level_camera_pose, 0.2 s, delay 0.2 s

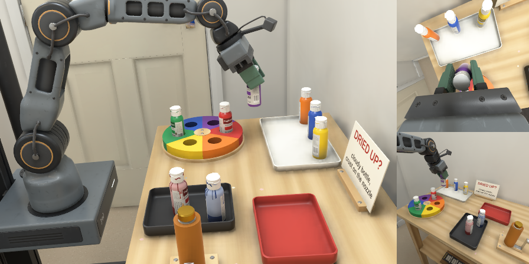R 108 319 940, 50 86 -8, -16 0 -99, 32. Base. Camera 492, -4 43 90, 100 9 0
R527580485550586492484500401032 B500500500

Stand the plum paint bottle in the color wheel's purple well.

R509572499550586498496501400029
